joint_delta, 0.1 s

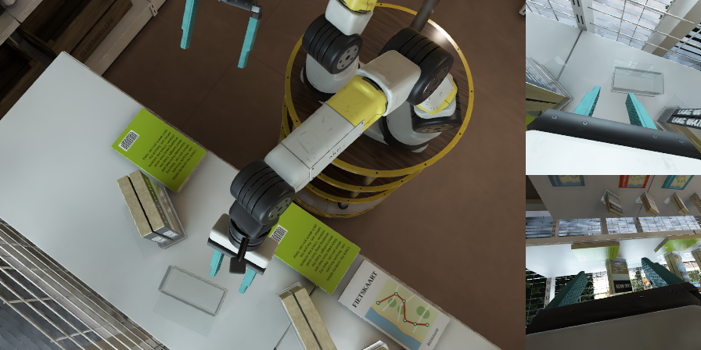R joints 15 -36 -13 114 21 61 129, 378 -287 171, 75 19 -64, -26 97 -2, 110. L joints -51 30 -44 67 0 62 21, 717 -11 89, 53 7 -85, 11 -99 -1, 53. Camera 680 49 939, -19 -14 -97, -57 82 -1

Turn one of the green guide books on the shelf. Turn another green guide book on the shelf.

R488534526488437474421500 L491460516549494488451529
